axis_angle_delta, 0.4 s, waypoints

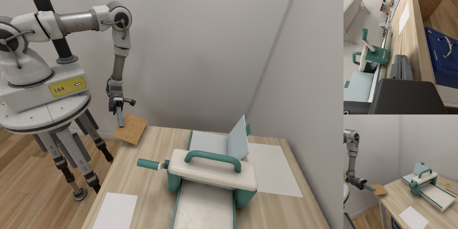R 237 212 52, 94 -30 -18, -26 -23 -94, 0. Camera 782 88 550, -61 45 -65, 60 80 -1

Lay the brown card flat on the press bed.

position: 12.8 6.5 4.2; rotation: -0.57 0.70 -0.42 3.7
